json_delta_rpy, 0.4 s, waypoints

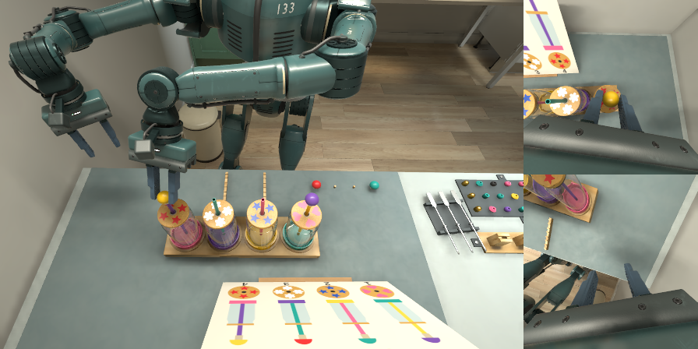R 482 -288 234, 12 13 -98, 71 -70 0, 48. L 574 -84 255, 52 -1 -86, -3 -100 0, 28. Base. Camera 770 156 726, -52 -11 -84, -24 97 2

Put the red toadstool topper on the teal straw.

{"right": {"position": {"x": 0.2, "y": 0.1, "z": 0.0}}, "left": {"position": {"x": 0.0, "y": 0.5, "z": -0.7}, "rotation": {"roll": 0.0, "pitch": 0.3, "yaw": 0.0}, "grip": 0.38}}
